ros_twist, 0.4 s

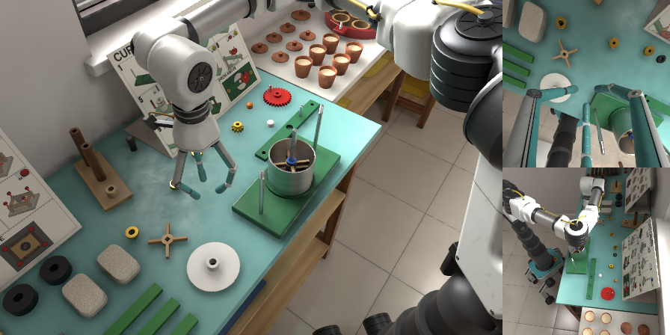R 390 -348 937, -2 0 -100, -81 -59 1, 37, tips 0 -25 200, 22 13 199, -22 13 200. Base. Camera 401 134 1556, -14 -63 -76, -98 22 0

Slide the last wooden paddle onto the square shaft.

twist: {linear: {x: 0.170, y: 0.056, z: -0.143}, angular: {x: 0.00, y: -0.01, z: 0.08}}
gripper: {position: 0.038}
thumb: {thumb_x: 0.000, thumb_y: -0.003, thumb_z: 0.000}
index: {index_x: 0.003, index_y: 0.000, index_z: 0.000}
middle: {middle_x: 0.000, middle_y: 0.000, middle_z: 0.000}
cmd_vel: {linear: {x: 0.000, y: 0.000}, angular: {z: 0.000}}
